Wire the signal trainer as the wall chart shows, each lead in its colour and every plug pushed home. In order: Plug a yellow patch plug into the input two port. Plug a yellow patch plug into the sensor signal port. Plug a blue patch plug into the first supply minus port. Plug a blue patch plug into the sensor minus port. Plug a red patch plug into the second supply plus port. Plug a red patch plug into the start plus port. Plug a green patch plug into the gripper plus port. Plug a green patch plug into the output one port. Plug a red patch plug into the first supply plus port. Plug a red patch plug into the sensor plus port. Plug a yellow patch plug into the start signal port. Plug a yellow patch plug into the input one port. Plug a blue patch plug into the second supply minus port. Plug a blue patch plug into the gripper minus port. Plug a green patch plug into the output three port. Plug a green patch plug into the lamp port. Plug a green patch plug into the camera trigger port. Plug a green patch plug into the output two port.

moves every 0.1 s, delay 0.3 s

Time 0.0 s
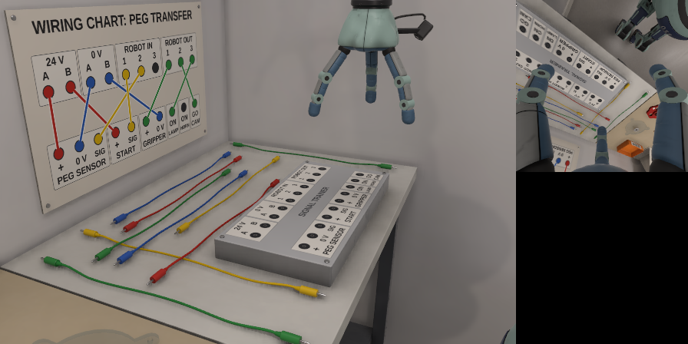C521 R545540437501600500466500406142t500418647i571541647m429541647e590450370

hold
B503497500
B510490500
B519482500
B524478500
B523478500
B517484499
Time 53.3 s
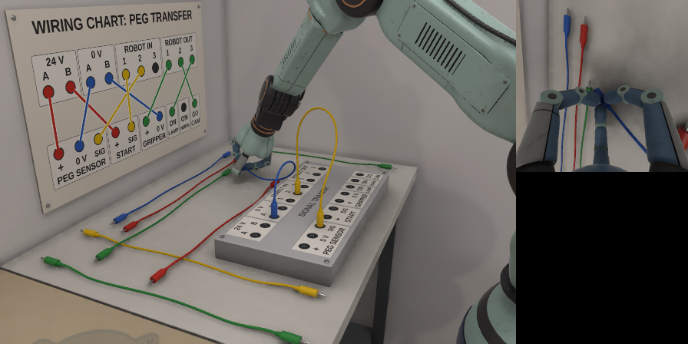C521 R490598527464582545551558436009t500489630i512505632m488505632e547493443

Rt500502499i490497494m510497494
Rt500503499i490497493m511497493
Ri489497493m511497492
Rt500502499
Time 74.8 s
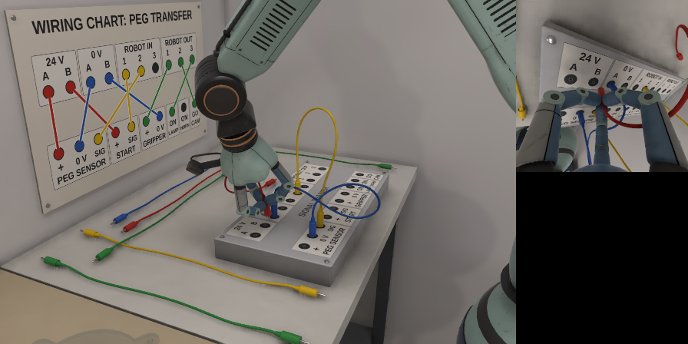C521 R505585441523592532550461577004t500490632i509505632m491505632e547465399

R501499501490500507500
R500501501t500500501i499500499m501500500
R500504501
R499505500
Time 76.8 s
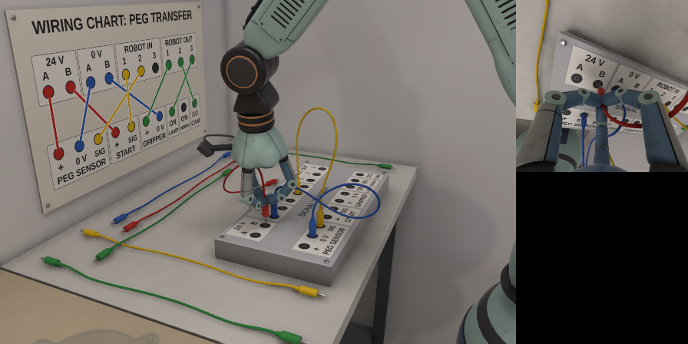C521 R505584441506599514554485583002t500492632i509504632m491505632e554461401

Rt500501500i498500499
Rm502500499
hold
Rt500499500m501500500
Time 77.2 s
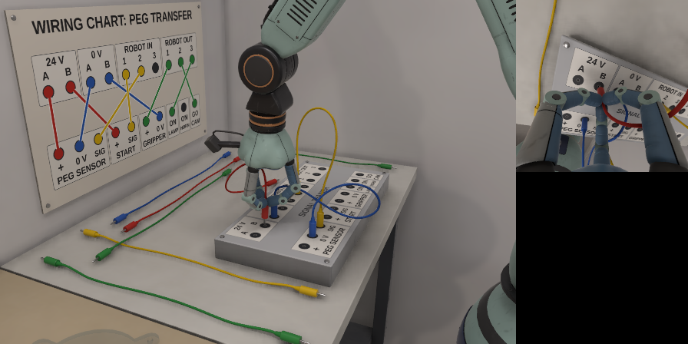C521 R505585441498599513555490583003t500492632i509504633m491505632e557460401

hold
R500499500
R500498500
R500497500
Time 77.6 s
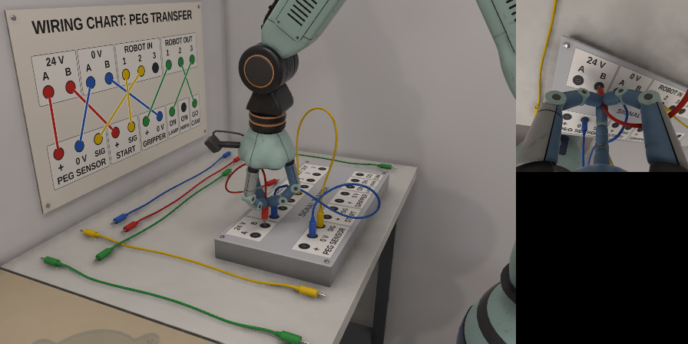C521 R505585441498599513555490583003t500491632i509505633m491505633e557460401

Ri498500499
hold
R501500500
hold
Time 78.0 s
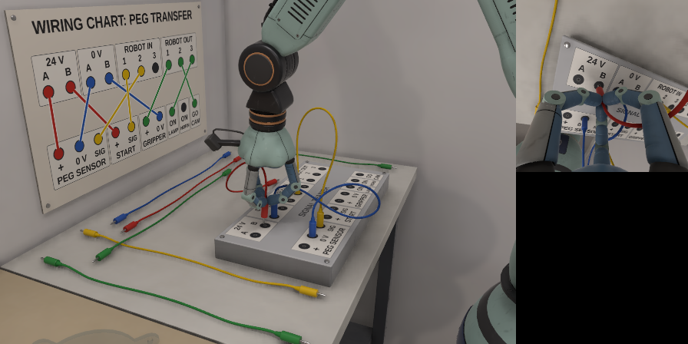C521 R505584441498599513555490583004t500491632i509505633m491505633e557460400

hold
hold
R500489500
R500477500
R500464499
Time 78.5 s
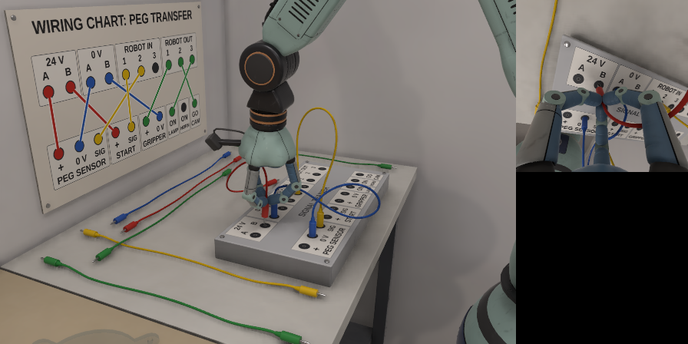C521 R506584441498599513555490583004t500491632i509505633m491505633e557460400

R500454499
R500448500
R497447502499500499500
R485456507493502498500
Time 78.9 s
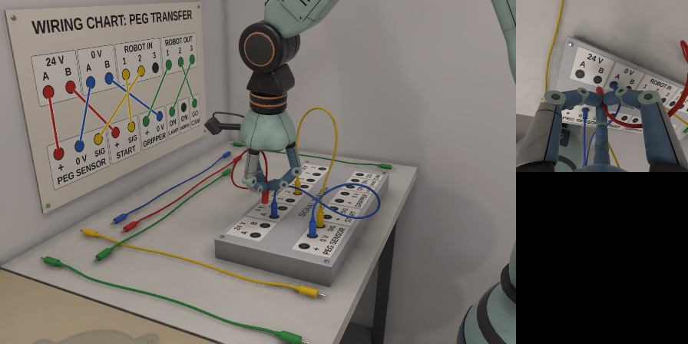C521 R505575441498599513555490583004t500491632i509505633m491505633e563457397

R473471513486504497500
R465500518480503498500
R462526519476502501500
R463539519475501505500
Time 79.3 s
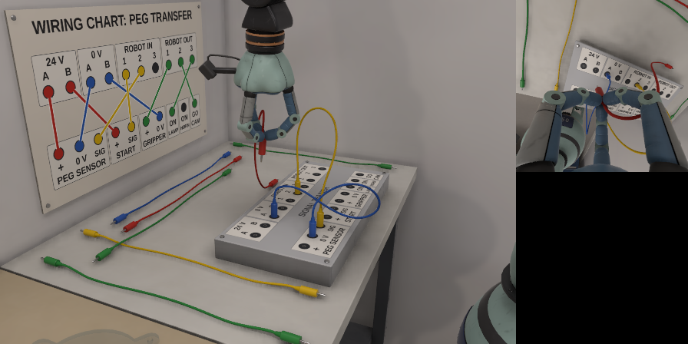C521 R503553442499600510556493582004t500491632i509505633m491505633e569454393

R466543518476500509500
R469546517478500514500
R472547516480500517500
R477550513483499519500
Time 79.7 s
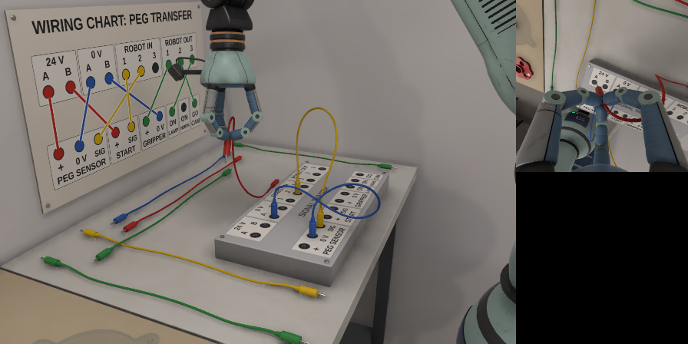C521 R485561449496596472558525577004t500491632i509505633m491505633e547472417

R481552510485500520500
R489547507489501518500
R496539504493501514500
R499529501496500508500
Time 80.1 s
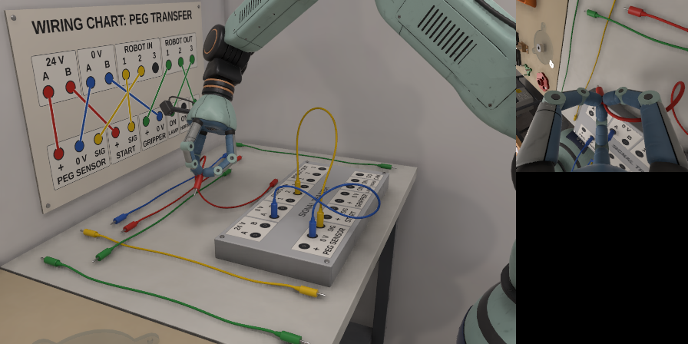C521 R474578454479583448549555568004t500491632i509505633m491505633e540486431

R500522500
R500516500
R500511500
Rt500497500i501501499m499501499
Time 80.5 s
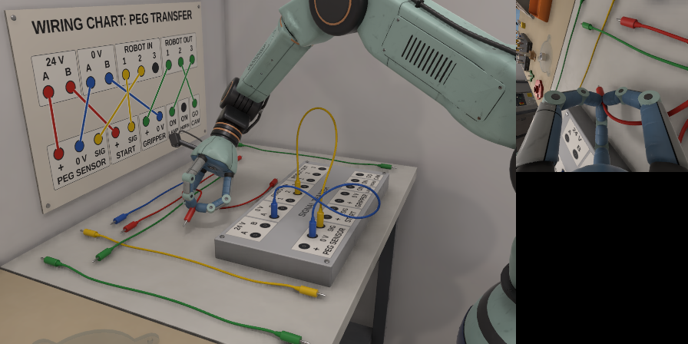C521 R470596455463569438536572559004t500491632i509505633m491505633e537501441

Rt500492501i506504500m494504500
Rt500489501i509505500m491506500
Rt500491500i508505500
R500501500
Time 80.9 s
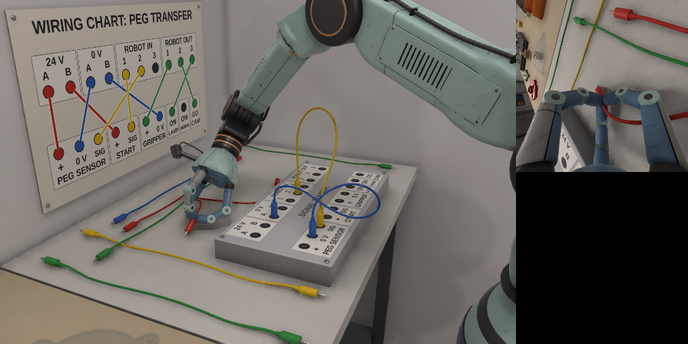C521 R470599455463569438536572559004t500490632i509505633m491505633e537503441

hold
hold
R501498501
R502488503
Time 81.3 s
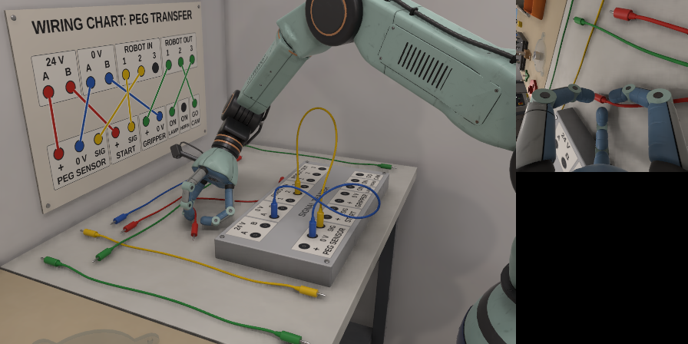C521 R470600455463569438536572559025t500479633i517510633m482510633e537503441

R504478506
R504473507
R504474506
R503478505
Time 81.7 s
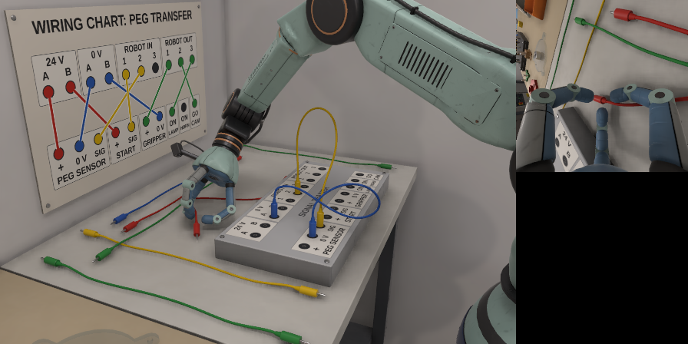C521 R471598456463569438536572559026t500479632i518511633m482511633e537502441

R503484504500500500500
R502491503
R501496501
hold
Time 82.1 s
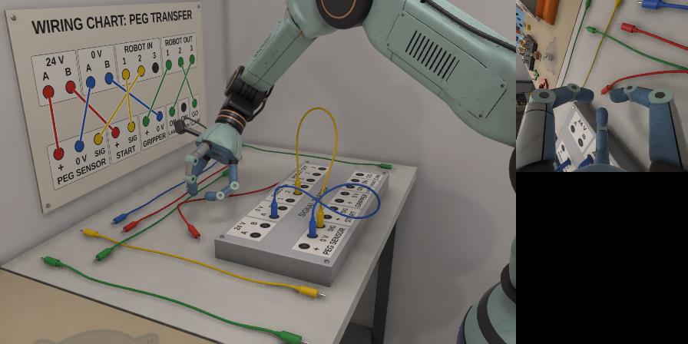C521 R472587459463569438536572559026t500479632i518511633m482511633e540496440

hold
hold
hold
hold
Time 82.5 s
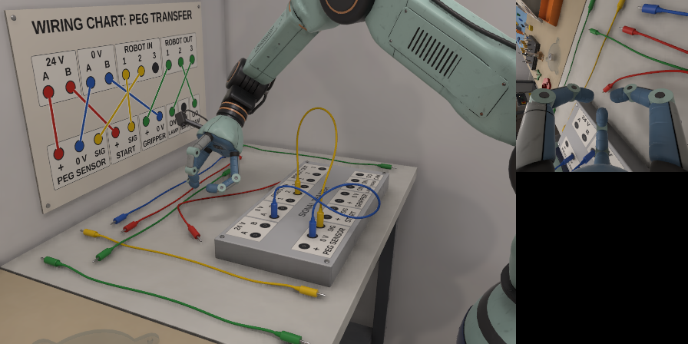C521 R473584459463570438536572560026t500479632i518511633m482511633e541495440

hold
hold
hold
hold
